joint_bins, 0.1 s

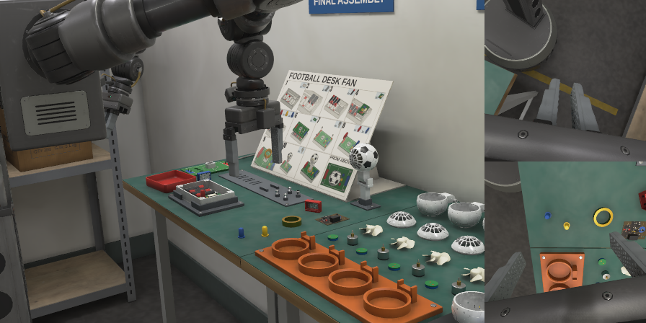R joints 110 36 -114 132 -71 5 -109, 409 -241 151, 0 0 -100, 93 37 0, 110. L joints 125 79 -141 132 -83 22 159, 211 441 119, -46 -18 -87, -37 93 0, 16. Torso joints 726. Base. Camera -32 -1339 469, 34 91 -25, 93 -37 -6

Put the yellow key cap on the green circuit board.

126 128 127 128 128 126 128 162 128 128 128 128 128 128 128 37 128 128 128 128
